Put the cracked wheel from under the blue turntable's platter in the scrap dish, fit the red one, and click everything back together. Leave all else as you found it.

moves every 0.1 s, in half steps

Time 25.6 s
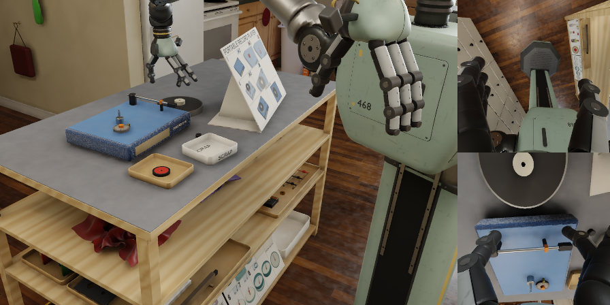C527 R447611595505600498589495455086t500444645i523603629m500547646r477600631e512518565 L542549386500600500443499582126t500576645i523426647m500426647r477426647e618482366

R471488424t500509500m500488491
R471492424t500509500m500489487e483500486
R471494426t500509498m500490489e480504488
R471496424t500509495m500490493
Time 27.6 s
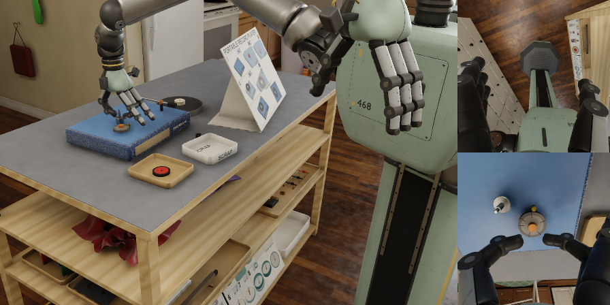C527 R422621536505600497589494455025t500477629i523599632m500519630r477599632e491521545 L542549386499600500443499582126t500576645i523426647m500426647r477426647e618481366

R502500498
R502516498r500504497
R504532499t500502500m500498500r500502498
R504536499t500505500m500495500
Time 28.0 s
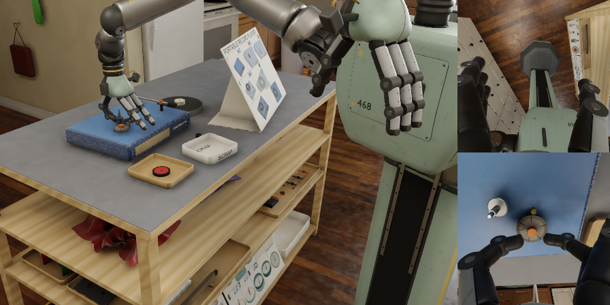C527 R422626536505600497589494455024t500478629i523599632m500520630r477602630e490523545 L542549386500600500443499582126t500576645i523426647m500426647r477426647e618481366

R504526499t500505500
R504514501t500504500m500495500
Rt500503500m500495500
Rt500503500m500495500
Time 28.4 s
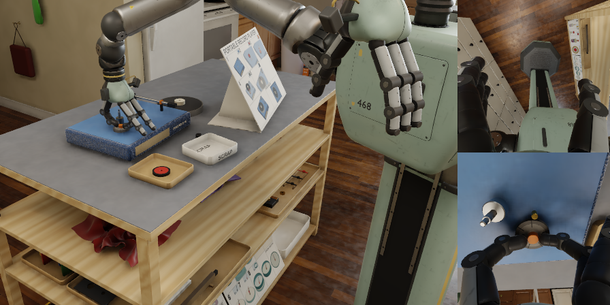C527 R422629536505600497589495455014t500482629i523599632m500514631r477600632e490525545 L542549386500600500443499582126t500576645i523426647m500426647r477426647e618481366

Rt500503500m500495500
Rt500501499m500496498
Rt500506496i500501499m500488493r500500499
Rt500512492i500498502m500480486r500497502
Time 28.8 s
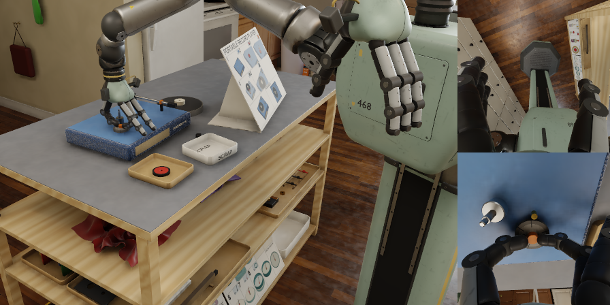C527 R422629536505600497589494455010t500484628i523598633m500511630r477598633e490525545 L542549386500600500443499582126t500576645i523426647m500426647r477426647e618481366

Rt500513491i500495504m500478484r500494505
R502494500t500515492i500494505m500477485r500495504
R502492498i500494504r500496503
R502488498i500495504r500497502
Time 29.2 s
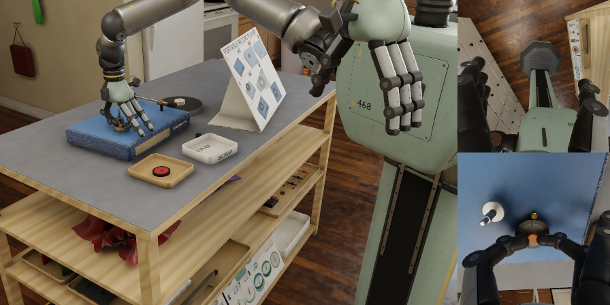C527 R422629536505600497589494455009t500485629i523591639m500511631r477592638e490525545 L542549386500600500443499582126t500576645i523426647m500426647r477426647e618481366

R502484498t500514491m500477484r500497502
R504478499
R504476499t500514490m500477482r500498501
R504478501
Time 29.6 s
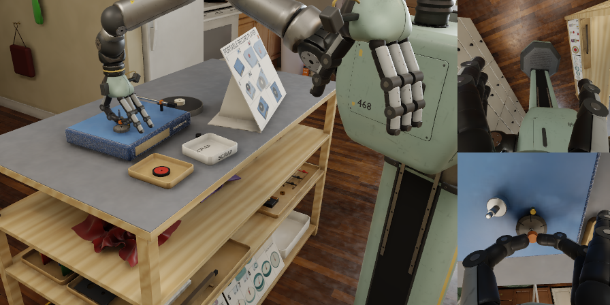C527 R422625536505600497589495455009t500485629i523589640m500511631r477588640e491523545 L543549386499600500443499582126t500576645i523426647m500426647r477426647e618481366

R502478500i500499500r500498501
R502484500r500497502
Ri500498501r500496502
Ri500495503
